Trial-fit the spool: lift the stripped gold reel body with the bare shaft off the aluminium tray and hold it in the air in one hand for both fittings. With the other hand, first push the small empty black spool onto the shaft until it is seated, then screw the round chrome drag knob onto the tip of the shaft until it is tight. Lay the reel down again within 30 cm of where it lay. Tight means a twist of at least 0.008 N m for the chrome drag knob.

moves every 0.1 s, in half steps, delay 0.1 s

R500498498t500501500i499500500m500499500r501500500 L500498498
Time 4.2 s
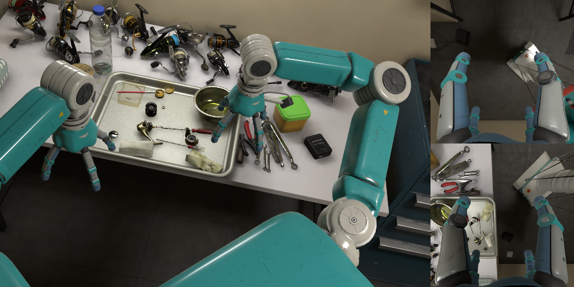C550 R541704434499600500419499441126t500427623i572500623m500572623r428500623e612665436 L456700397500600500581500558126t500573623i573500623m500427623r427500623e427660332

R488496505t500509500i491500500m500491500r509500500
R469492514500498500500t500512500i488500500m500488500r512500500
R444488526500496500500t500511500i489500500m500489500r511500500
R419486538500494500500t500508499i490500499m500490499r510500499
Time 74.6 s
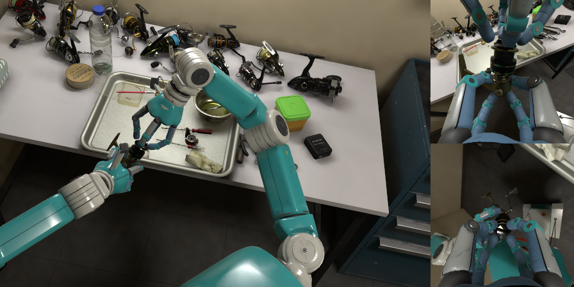C550 R487715426454582468585532459026t500480622i519500622m500519622r481500622e562722448 L478731419533554578589455494028t500523623i525500622m500481621r483500621e412706323

R502498498458578471500t500502500i498500500m500498500r502500500 Lt501481490m507516492
R502496496448594466500i498500499r502500499 Lt501481490m507516492
R500498498446596466500t500504499i494500498m500495498r506500498 Lt501481490m507516492
R500498498447596464500t500504498i493500497m500494497r507500497e514480495 Lt501481490i473500486m507516492
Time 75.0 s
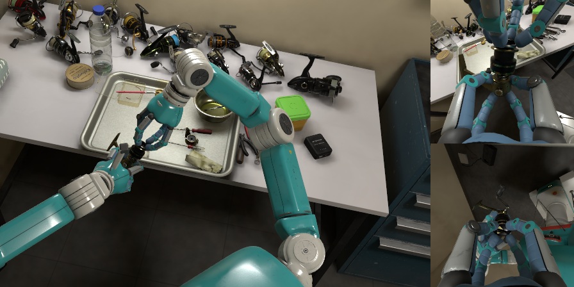C550 R487715426454583468559502419022t500482623i517500623m500518622r482500623e565719447 L478731419533554578589455494028t500523623i525500622m500481621r483500621e412705323

R502498498449596464500t500505498i493500497m500493497r507500497 Lt501481490m507516492
R500498498449596464500t500504498i492500496m500493497r507500497 Lt501481490m507516492
R500498498446596466500i491500496m500492497r508500497 Lt501480490i471500484m507518491r510500495
R500498498446596466500t500504498i489500495m500491496r510500496e514482495 Lt501481490i473500486m507516492r508500496
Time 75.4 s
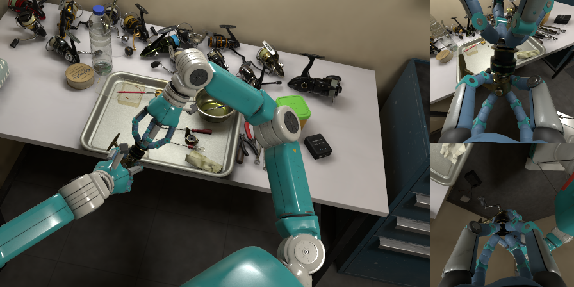C550 R487715426454583469486458410016t500486621i516500622m500516621r484500622e568715446 L478732419533554577589455494028t500523623i525500623m500481621r483500621e412706323

R502498498447596464500t500505498m500490495r511500495 Lt501481490m507516492
R500498498447596464500 Lt501481491i474500487m507517492
R500500498449596464500e513484493 Lt501481491i471500485m507517492
R500498498449596464500 Lt501481490i472500485m507517492
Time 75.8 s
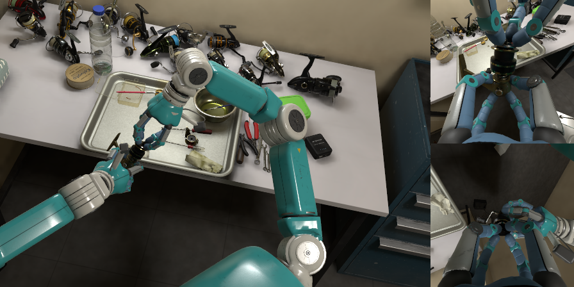C550 R487715426454583468423445467013t500490620i516500622m500515622r485500622e570712445 L478731419533554578589455494028t500522623i525500623m500481622r483500621e412705323

R502498498446596466500e513478491 Lt501481491m507517492r508500497
R500498500446596466500 Lt501479489i470500483m507520490r511500495
R500498498449596464500 Lt501481491i472500485m507517492r508500497
R500498498449596464500 Lt501481490i473500486m507517491
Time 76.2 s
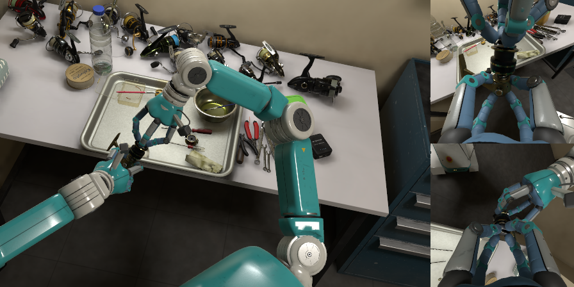C550 R487715427455583468416472547013t500490620i516500622m500515622r485500622e573707443 L478732419533554578589455494028t500522623i525500622m500481622r483500621e412706323

R502498498448596466500e513480489 Lt501481491m507517492
R502498498446598466500 Lt501481490i472500485m507517491
R500498498447596464500 Lt501481490m507517491
R500498498449596464500e509478487 Lt501481490m507517491
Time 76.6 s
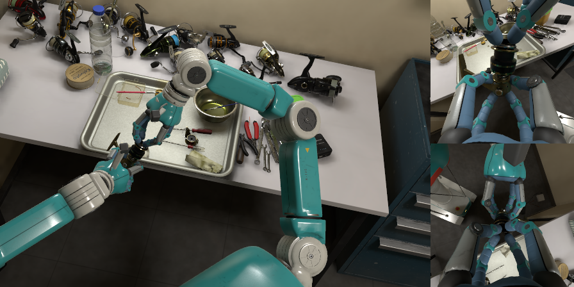C550 R487715426454583468470520593012t500490620i516500622m500515622r485500622e576703441 L478731419533554578589455494028t500523623i525500623m500481622r483500621e412706323

R500498498449596464500 Lt501481490i473500486m507517491
R502498496448596466500 Lt501480489i471500484m507518490r510500495
R502500500450590468500e509480485 Lt501480489m507518490
R500498500469554480500 Lt501481490i473500485m507517491r508500496
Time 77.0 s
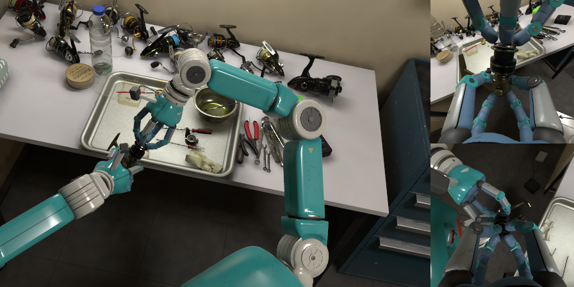C550 R487715426454583468545553572012t500490620i516500622m500515622r485500622e577699438 L478731419533554578589455494028t500522623i525500623m500481622r483500621e412705323

R500496498490518493500 Lt501481491i474500487m507517492r508500497
Rm500495498 Lt501481491m507517492
Lt501479489i470500483m507520489r511500495
Rr510500495 Lt501479488i469500482m507520489
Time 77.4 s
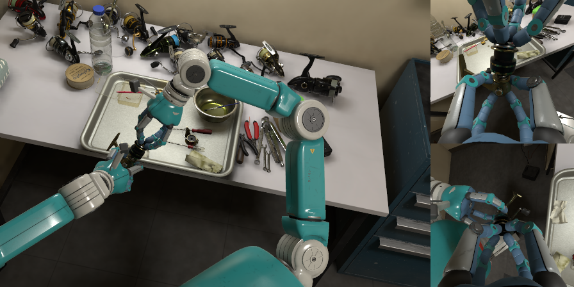C550 R487715426454583467565556551008t500490620i515500622m500511620r485500622e578697437 L478731419533554578589455494028t500523623i525500623m500481622r483500621e412705323

Rt500497501i494500497m500499500r506500497 Lt501477487i468500481m507523487r515500493
R502496498t500490502i503500499m500508502r497500499 Lt501475485i466500479m507525484r517500490
Rt500485503i509500501m500514503r490500501 Lt501475486m507525485r517500491
R502494498504494502500t500487503i511500501m500514503r489500501 Lt501478488i469500483m507522488r513500494
R502494498523460514500 Lt501482491i475500488m507516492r507500498
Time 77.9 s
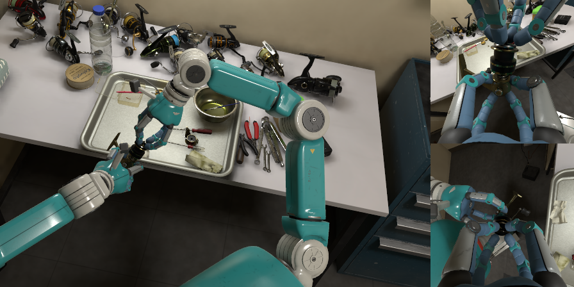C550 R487715426454583468565556551022t500482622i517500622m500517621r482500622e578697437 L478731419533554578589455494027t500522622i525500622m500481621r484500620e412705323

R502496498542424527500i504500501r496500501 Lt501481491i475500487m507516492r507500497
R502498500552408534500e493520516 Lt501481491i473500486m507517492
R500498500553404536500 Lt501481490i471500484m507517491
R500496498551404536500 Lt501481490m507517491
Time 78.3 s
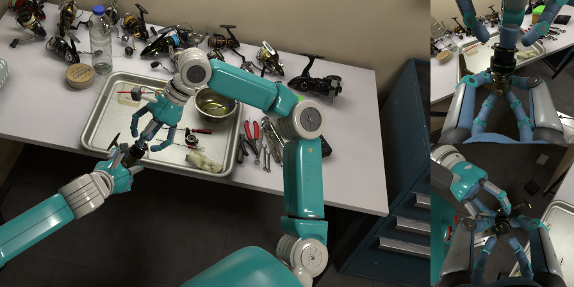C550 R487715427454583468522545586038t500474623i526500623m500525623r474500623e577700439 L478731419533554578589455494028t500523623i525500623m500481622r483500621e412705323

R500496498552404534500e491520511 Lt501481490m507517491
R502496498554404534500 Lt501481490i472500485m507517491
R500496496553404536500 Lt501481490m507517491
R500498498551404536500e491518509 Lt501481490m507517491
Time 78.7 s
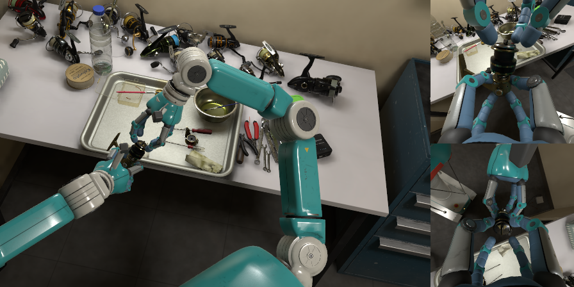C550 R487714427455583468447504585039t500474624i526500623m500526623r474500623e575704442 L478731419533554578589455494028t500523623i525500623m500481622r483500621e412705323

R500498498552404534500 Lt501481491m507517492
R502496498553404536500 Lt501481490m507517491
R502496498553404536500e491518509 Lt501481490m507517491
R502498498554404534500 Lt501481490m507517491
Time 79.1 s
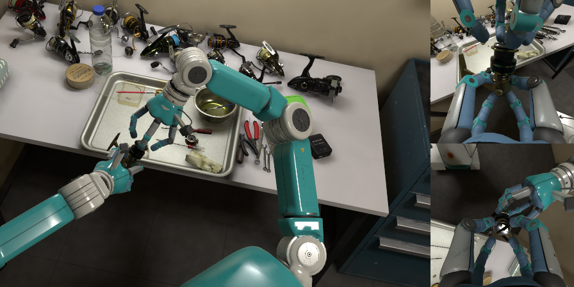C550 R487714427454583468411460522039t500474624i526500623m500526623r474500623e572709444 L478731419533554578589455494028t500523623i525500623m500481622r483500621e412706323

R500498498553402536500 Lt501481490m507517491
R500498500553404536500e487516507 Lt501481490m507517491
R500496498553404536500 Lt501481490m507517491
R502496496554404534500 Lt501481490m507517491
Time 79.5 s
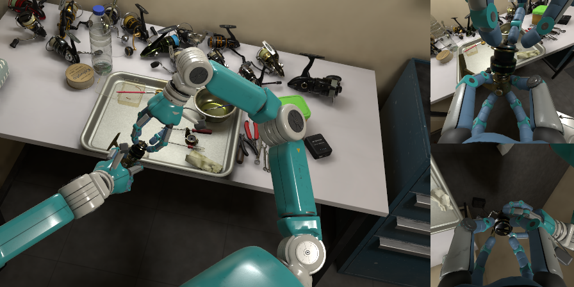C550 R487715427454583468439445443039t500474624i526500623m500526623r474500623e570713446 L478732419533554578589455494028t500523623i525500623m500481622r483500621e412705323

R500498498554404534500 Lt501481490m507517491
R500498498553404536500e490516505 Lt501481490m507517491
R502496498553404536500 Lt501481490m507517491
R502496498554404534500 Lt501481490m507517491
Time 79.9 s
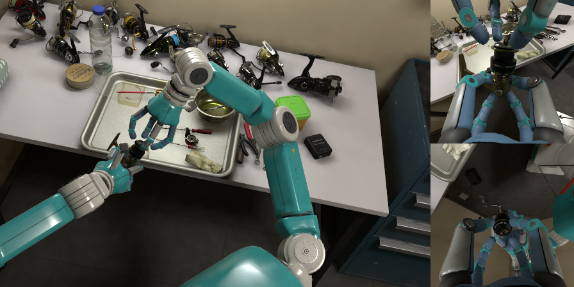C550 R487715427454583468511470405039t500474624i526500623m500526623r474500623e567717447 L478731419533554578589455494028t500523623i525500623m500481622r483500621e412705323

R500498498552404534500e486516503 Lt501481490m507517491
R500498498551404536500 Lt501481490m507517491
R502496498550410534500 Lt501481490m507517491
R500498498531446520500 Lt501481490m507517491
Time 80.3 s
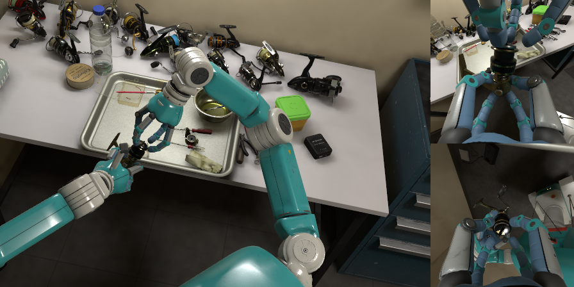C550 R487714427454583468575517436039t500474624i526500623m500526623r474500623e563720447 L478731419533554578589455494028t500523623i525500623m500481622r483500621e412705323

R500498498512482507500 Lt501481490m507517491
Lt501481490m507517491
Lt501481490m507517491
Lt501481490m507517491
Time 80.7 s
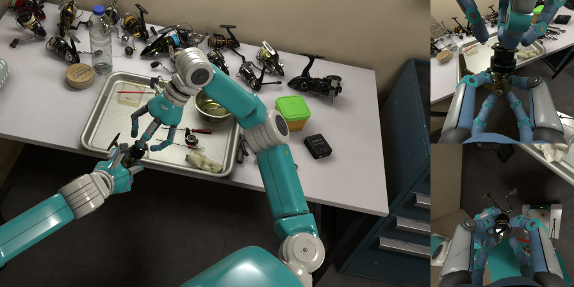C550 R487715427454583468586532460039t500474624i526500623m500526623r474500623e562722448 L478731419533554578589455494028t500523623i525500623m500481622r483500621e412705323

Lt501481490m507517491
Rt500505500i495500500m500496500r505500500 Lt501481490m507517491
Rt500506500m500490500r511500500 Lt501481490m507517491
R500498498t500506500i494500500m500490500r506500500 Lt501481490m507517491
R498500496t500506500i494500500m500495500r506500500 Lt501481490m507517491
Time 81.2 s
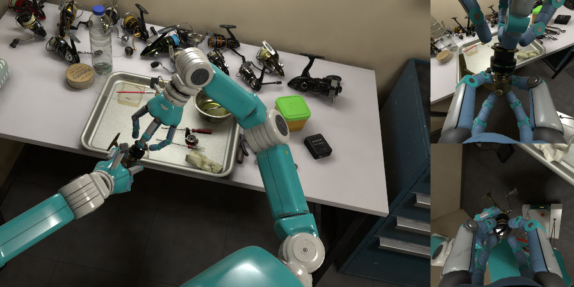C550 R487715427454583468586532459029t500478624i522500623m500521623r479500624e562722448 L478731419533554578589455494028t500523623i525500623m500481622r483500621e412705323

R498500496496506498500t500506500i494500500m500496500r504500500 Lt501481490m507517491
R500498498479540484500t500502498i496500498m500496498r505500498e508492499 Lt501481491i473500486m507517491
R500498498460578473500t500504497i493500496m500491496r509500496 Lt501481491m507517491
R500498498450594468500 Lt501481491i472500485m507517491
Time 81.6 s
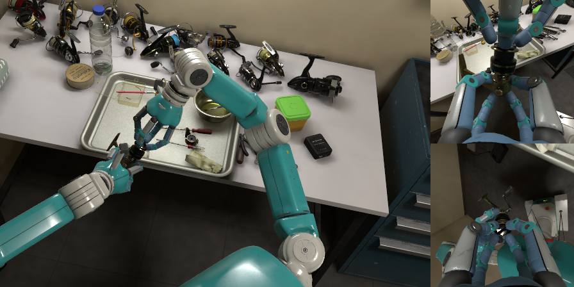C550 R487715426454583469577519439019t500483623i517500623m500516623r484500623e563721447 L478732419533554577589455494028t500523623i525500623m500481622r483500621e412705323

R500498498446598466500t500504499i493500497m500492497r508500497e516484497 Lt501480490m507519490r510500495
R500498498449596464500t500504499i492500496m500491496r509500496 Lt501478488i468500482m507522488r513500494
R502498498449596464500t500504499i490500496m500489495r510500495 Lt501476486i467500480m507524485r516500491
R500498498448596466500t500503498i489500495m500488494r512500494e516482495 Lt501475486i466500479m507526484r517500491
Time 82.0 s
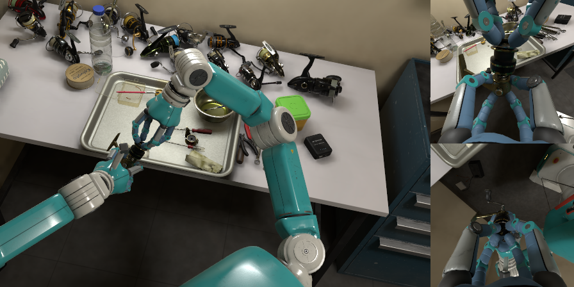C550 R487715426455584470515473405013t500488621i516500622m500514622r485500622e566717447 L478732419533554577589454494028t500523623i525500622m500481622r484500621e412706323

R500500498446598466500t500503499i488500495 Lt501477487i470500483m507522487r513500493
R500498498446598466500 Lt501481490i475500487m508517491r507500497
R500500500448596466500t500501500e513480493 Lt501481490m508517491
R500500498448596466500 Lt501481490i472500485m508517491
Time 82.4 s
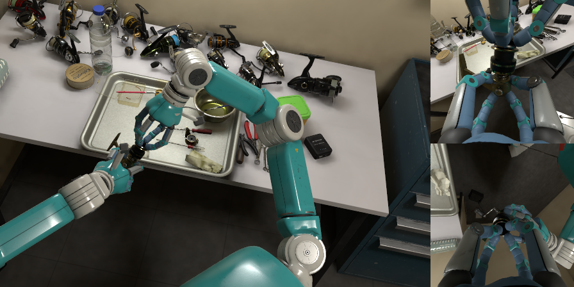C550 R486715426455584469442446439009t500491619i516500622m500514622r485500623e569714446 L478732419533554577589455494028t500522623i525500623m500481622r484500621e412705323

R502498498448596466500t500499500i489500495m500490495r512500494 Lt501481491m508517491
R502498498446596466500i490500495m500491495r511500494 Lt501480490i469500483m507519490r509500496
R500500498446598466500t500498501i491500496m500491496r510500495e513480491 Lt501478488i467500480m507522488r513500494
R502500498448598466500t500499500i490500495r511500494 Lt501476486i465500478m507525485r516500492
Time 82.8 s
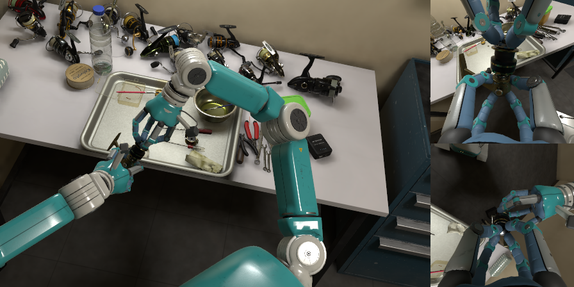C550 R486715426455584469411458518009t500491619i516500622m500513622r485500623e571710444 L478732419533554577589455494028t500522623i525500622m500481622r483500621e412705323

R502498496448596466500t500501500i489500495m500489495r512500494 Lt501475486i467500480m507526484r517500491
R500498498446596466500t500501499e509480491 Lt501475486m507526484
R500498498446596466500i489500494m500489494 Lt501475486m507526484
R502498496448596466500t500494504i499500501m500502501r500500501 Lt501475486m507526484
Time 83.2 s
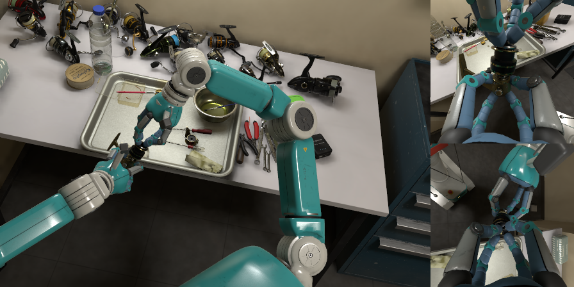C550 R486715427455583469445501583009t500491619i516500622m500513622r485500623e574705442 L478731419533554578589455494028t500522622i525500622m500481622r484500621e412705323

R502500496448596466500m500503501e509478487 Lt501478488i470500483m507523487r513500494
R500498498448596466500 Lt501476486i468500481m507524485r515500492
R500498496446598466500 Lt501478488i470500483m507523487r513500494
R500498498446598466500t500497501i499500500m500501500 Lt501481490i473500486m508519490r509500496
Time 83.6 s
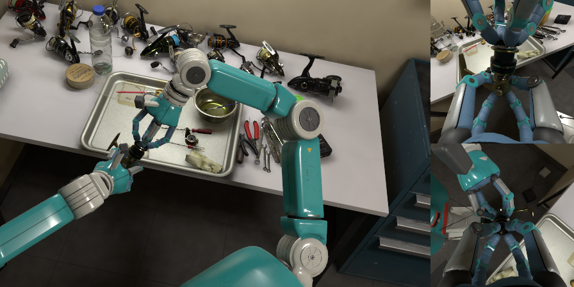C550 R487715426454583469518543588015t500487622i516500623m500515623r485500624e576701439 L478732419533554578589455494028t500522622i525500622m500481622r484500621e412705323

R500500498452588468500e507478484 Lt501479489i471500484m507522488r512500495
R500498498471556480500r500500499 Lt501476487i468500481m507525485r515500492
R500498498490520493500t500496501 Lt501475486i467500480m507526484r517500491
R500500498t500496502 Lt501475486m507526484
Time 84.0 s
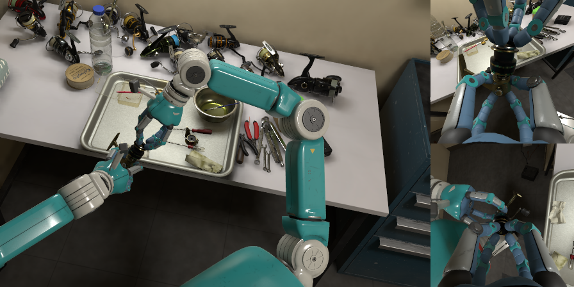C550 R487715426454583469566555551016t500486622i515500623m500516623r484500623e578697437 L478731419533554578589454494028t500522622i525500622m500481622r484500621e412705323

Lt501476486m507526484
Rt500491502i505500500m500504500r496500500 Lt501476486m507526484
R500498498t500484501i511500500m500510500r489500500 Lt501476486m507526484
R500496498t500482501r490500500 Lt501476486m507526484
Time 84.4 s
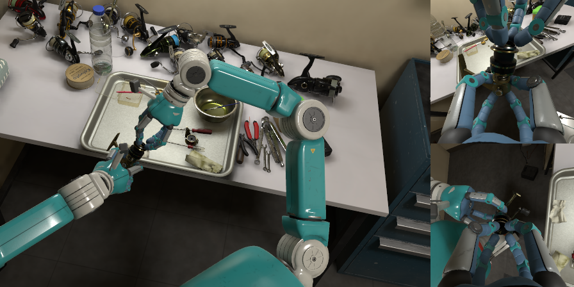C550 R487715426454583469566555551021t500483623i517500623m500517623r483500623e578697437 L478731419533554578589454494027t500522622i525500622m500481622r484500621e412705323

Rt500491500 Lt501478488i470500483m508523487r512500494
R502492500504492502500t500501499r497500500 Lt501482491i475500487m508517491r507499497
R502494500523458514500t500505499i501500500 Lt501482491m508517491
R502498498542424527500 Lt501482491i474500487m508517491
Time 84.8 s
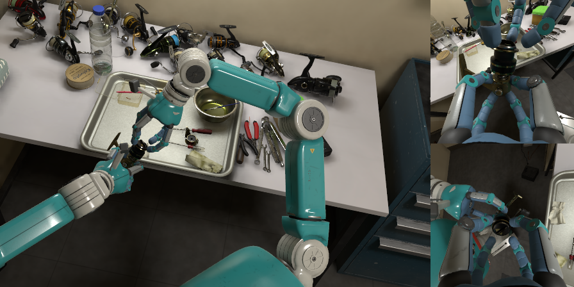C550 R487714427454583469561555557041t500471623i526500623m500525623r474500623e578697437 L478731419533554578589455494028t500522622i525500623m500481622r484500621e412705323

R502498498550408534500t500502500e493518514 Lt501482491i471500485m508517491
R502496498552404534500 Lt501482491m508517491
R500496498554404534500 Lt501482491i472500485m508517491
R500496498552404534500 Lt501481491m508517491
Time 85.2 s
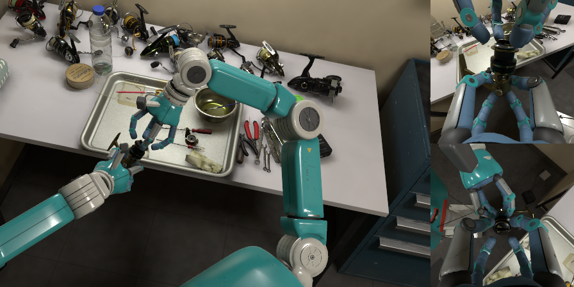C550 R487714426455583469493532595038t500474623i526500623m500526623r474500623e576701440 L478731419533554578589455494028t500523622i525500623m500481622r483500621e412705323

R502496498552404534500e489518511 Lt501481491m508517491
R500498498554404534500 Lt501481491m508517491
R500498498554404534500 Lt501481491m508517491
R500498498552404534500e489516509 Lt501481491m508517491
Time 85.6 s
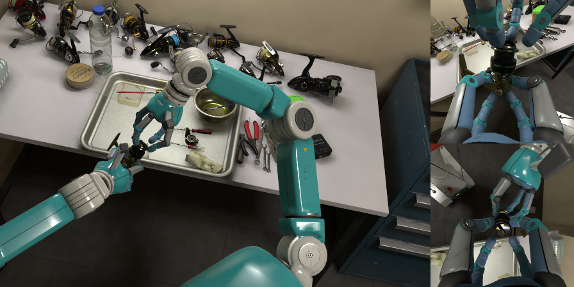C550 R487714426455584469428486568038t500474623i526500623m500526623r474500623e574705442 L478731419533554578589455494028t500523623i525500622m500481622r483500621e412705323

R502496498552404532500 Lt501481491m508517491
R502496496554404534500 Lt501481491m508517491
R500498498552404534500 Lt501481491m508517491
R500498500552404534500e489518507 Lt501481491m508517491
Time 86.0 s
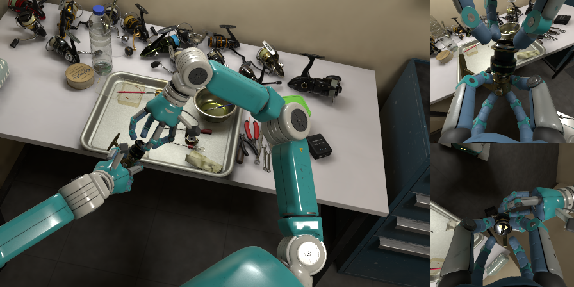C550 R487714426454584469414450492038t500474623i526500623m500526623r474500623e571710444 L478731419533554578589455494028t500523623i525500622m500481622r483500621e412705323

R500496498552404534500 Lt501481491i471500485m508517491
R502496496554404534500 Lt501481491m508517491
R502498498554404534500e492514505 Lt501481491m508517491
R500498498554404534500 Lt501481491i472500485m508517491
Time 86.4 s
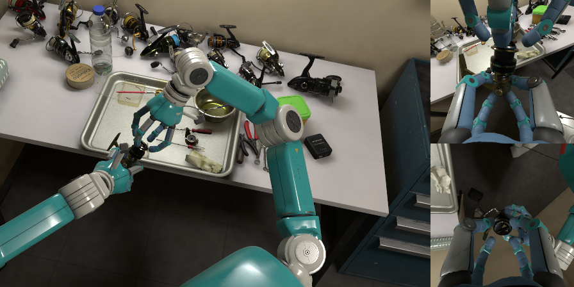C550 R487715427454584469461450422038t500474623i526500623m500526623r474500623e568714446 L478731419533554578589455494028t500523623i525500623m500481622r483500621e412705323

R500496498552404534500 Lt501481491m508517491
R500498498548410532500 Lt501481491m508517491
R502496498531444520500 Lt501481491m508517491
R502496498512482507500 Lt501481491m508517491
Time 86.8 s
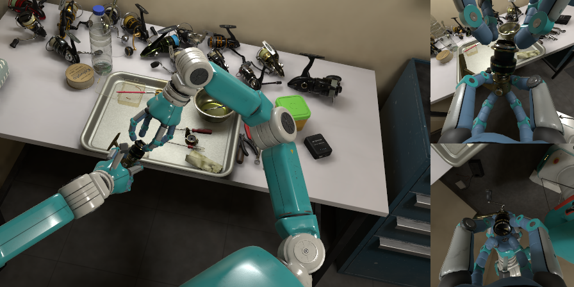C550 R487715427454583469531482407038t500474623i526500623m500526623r474500623e566718447 L478731419533554578589455494028t500523623i525500622m500481622r483500621e412705323

Lt501481491m508517491
Lt501481491m508517491
Lt501481491m508517491
Lt501481491m508517491
Rt500504500i495500500m500496500r504500500 Lt501481491m508517491
R500498498t500511500m500490500r511500500 Lt501481491m508517491
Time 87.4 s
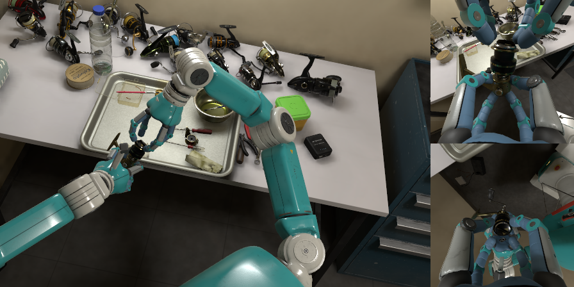C550 R487715427454583469534484407038t500474623i526500623m500526623r474500623e565718447 L478731419533554578589455494028t500523623i525500622m500481622r483500621e412705323

R500500498t500510500i494500500m500490500r510500500 Lt501481491m508517491
Rt500505500i494500500m500495500r505500500 Lt501481491m508517491
R500500498496506498500t500502500i494500500m500496500r504500500 Lt501481491m508517491
R500500498479536486500t500503499i496500498m500496498r504500498e510494499 Lt501481491m508517491
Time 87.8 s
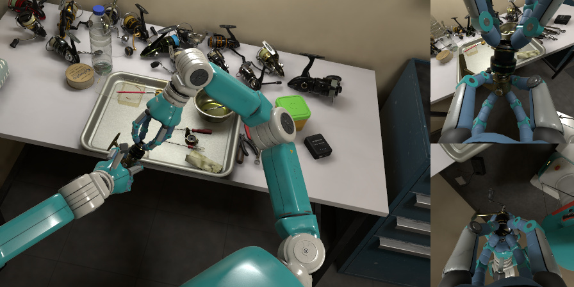C550 R487715427454583469533484407020t500484623i520500624m500518623r483500623e565718447 L478731419533554578589455494028t500523623i525500623m500481622r483500621e412705323

R502498498462570475500t500507497i492500496m500491496r509500496 Lt501481491m508517491
R502496498454586470500i493500496m500491496r509500496 Lt501481491m508517491
R500498498452588468500 Lt501481491m508517491
R500498498452588468500e515480493 Lt501481491m508517491
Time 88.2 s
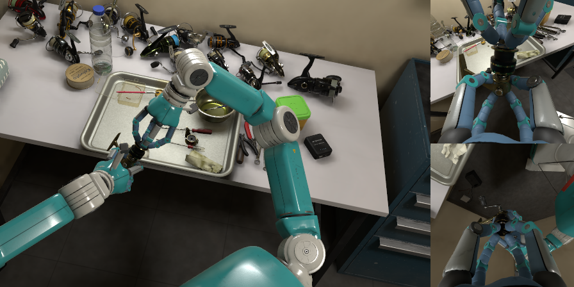C550 R487715427454583469487460409015t500488622i516500622m500515622r485500623e567716447 L478731419533554577589455494028t500523623i525500623m500481622r483500621e412705323

R500498498452588468500 Lt501481491i471500484m508517491
R502498498452588468500 Lt501481491m508517491
R502498498452588468500 Lt501481491m508517491
R500498498452588468500e513482493 Lt501480490i470500483m508519490r509500496
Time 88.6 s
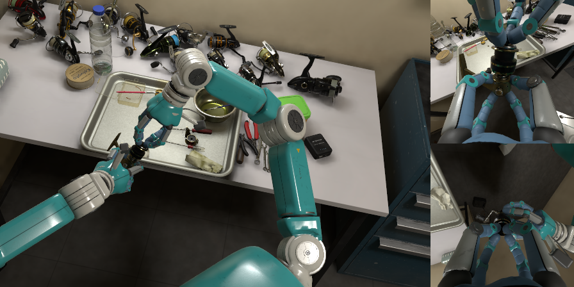C550 R487715427455584469428445458014t500488622i510500619m500515622r486500622e570712445 L478732419533554577589455494028t500523623i525500622m500481622r483500621e412705323

R500498498452588470500 Lt501478488i467500480m507522487r513500494
R502498498452588468500 Lt501476486i465500478m507525485r516500491
R502500498452588468500 Lt501481491i474500487m508517491r508500497
R500498498452588468500e513480489 Lt501479489i472500486m507520489r511500495
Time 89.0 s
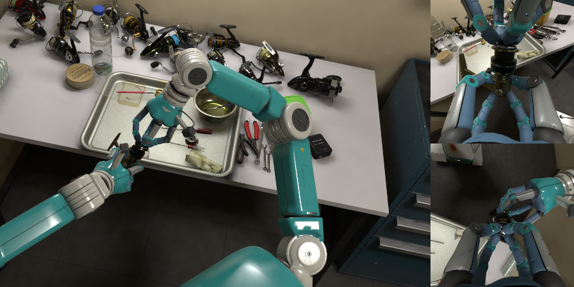C550 R487715427455584469412464532014t500488622i510500619m500515622r486500622e572709444 L478731419533554578589455494028t500522623i525500622m500481622r484500621e412705323

R500498496452588468500 Lt501477487i468500482m507523486r514500493
R500496498452588470500 Lt501478488i469500482m507521488r512500494
R500498498452588470500 Lt501481491i474500487m508517491r507500497
R502498498452590468500e511480489 Lt501482491i475500488m508517491
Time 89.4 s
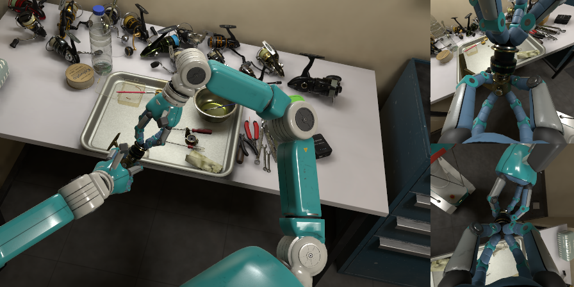C550 R487715427455583469450505586014t500488622i510500619m500514622r487500622e575705442 L478731419533554578589455494028t500522623i525500623m500481622r484500621e412705323

R502498498452588468500 Lt501480490i471500484m508519490r509500496
R502496496452588468500i500500501 Lt501478488i467500480m507522487r513500494
R500498498452588468500t500501500i501500501m500495498r500500501e509480485 Lt501479489i470500483m508520489r510500495
R500498498452588470500m500496498r499500501 Lt501480490i473500486m508519490r509500496
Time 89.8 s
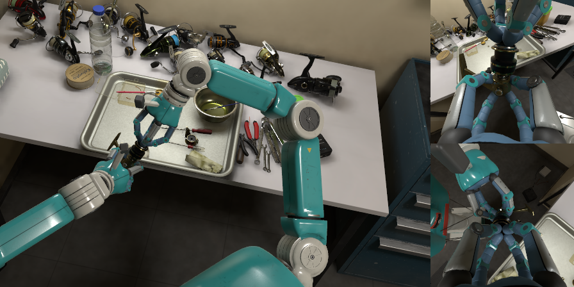C550 R487715426455583468519544588011t500489621i510500620m500513622r492500619e577701440 L478731419533554578589455494028t500522623i525500623m500481622r484500621e412705323

R502496498456582473500i502500501m500497499r498500501 Lt501481491i475500488m508517491r507500497
R502496500473550482500t500499501i503500501m500498499r497500501 Lt501481491i474500487m508517491
R500496498490518493500t500498501i503500501m500499500r497500501 Lt501481491i473500486m508517491
Ri503500501m500500501r497500501 Lt501481491m508517491
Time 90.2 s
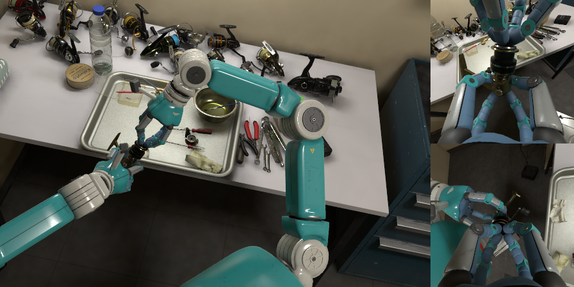C550 R487715427454583468568556548010t500489621i512500621m500513622r491500621e578697437 L478731419533554578589455494028t500523623i525500623m500481622r483500621e412705323

Rt500498501i503500501m500501500r497500501 Lt501481491m508517491
R500498498500502500500t500498501i503500501m500501500r497500501 Lt501481491m508517491
R500498498490518493500t500497501r498500501 Lt501481491m508517491
R502498498481534487500t500498501i501500501 Lt501481491m508517491
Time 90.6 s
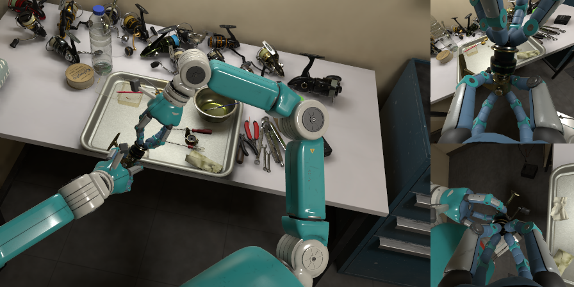C550 R487715426454583469569556546012t500488622i515500622m500514622r487500622e578697437 L478731419533554578589454494028t500523623i525500623m500481622r483500621e412705323

R502498498479540486500t500496501i500500501m500501501r498500501e505488490 Lt501479489i470500484m507520489r511500495
R500498498479538486500t500497502i499500501 Lt501477487i467500480m507523486r515500492
R500496498487524491500t500496502m500501501 Lt501475485i466500478m507526483r517500490
R500498498 Lt501477487i470500483m507523486r514500493
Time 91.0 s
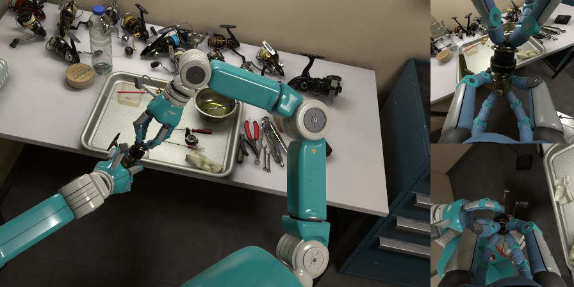C550 R487715426454583468584552517015t500486622i516500623m500515623r486500622e579695435 L478732419533554578589455494028t500522623i525500622m500481622r484500621e412706323

Lt501475485i467500480m507526484r516500491
Rt500497501 Lt501475485m507526484
Lt501475485m507526484
Lt501476486m507526484
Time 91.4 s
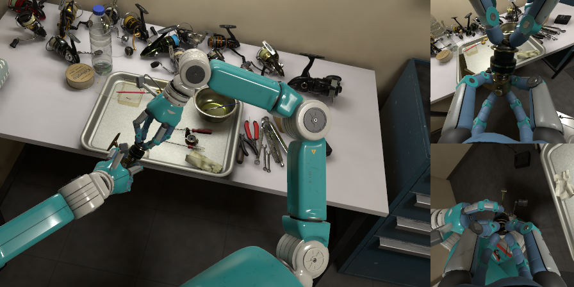C550 R487715426454583468585552513017t500485623i515500623m500515623r485500623e579695435 L478732419533554578589454494027t500522622i525500622m500481621r484500620e412706323

Rt500493501i504500500m500504500r495500500 Lt501476486m507526484
R500498498t500487501i509500500m500509500r491500501 Lt501476486m507526484
Rt500487501i508500500m500508500 Lt501476486m507526484r516500492
R502496498t500496500r491500501 Lt501481490i474500487m508518490r507500497
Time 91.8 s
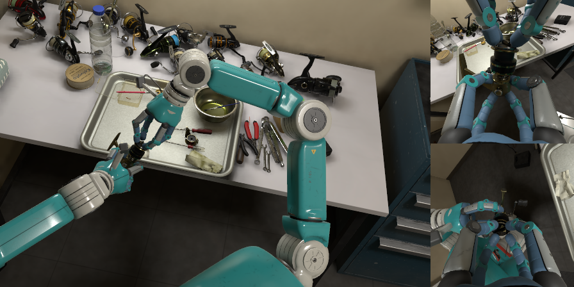C550 R487715427454583468585552513026t500479624i518500623m500518623r483500622e579695435 L478731419533554578589454494027t500522622i525500622m500481621r484500620e412706323

R502496498504496502500t500502499r495500500 Lt501482491i475500488m508517491r506500498
R502496498519466513500r498500500 Lt501482491m508517491
R502496498536432525500 Lt501481491i472500485m508517491
R500498500546416530500r501500500e493516514 Lt501481491i471500484m508517491r508500497
